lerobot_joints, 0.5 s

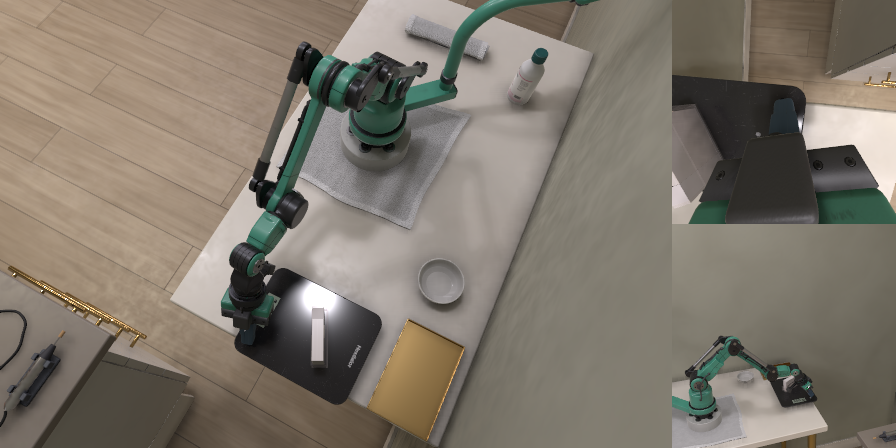R joints 50 47 135 11 63 -23, 322 -343 42, 42 -25 -87, -50 -87 1, 0. Camera 498 -239 864, -37 11 -92, 30 95 0
{"j1.pos": 50.4, "j2.pos": 47.2, "j3.pos": 135.1, "j4.pos": 10.7, "j5.pos": 62.7, "j6.pos": -23.3, "grip.pos": 0}

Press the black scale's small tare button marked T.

{"j1.pos": 50.5, "j2.pos": 49.6, "j3.pos": 136.9, "j4.pos": 10.8, "j5.pos": 63.4, "j6.pos": -23.2, "grip.pos": 0}
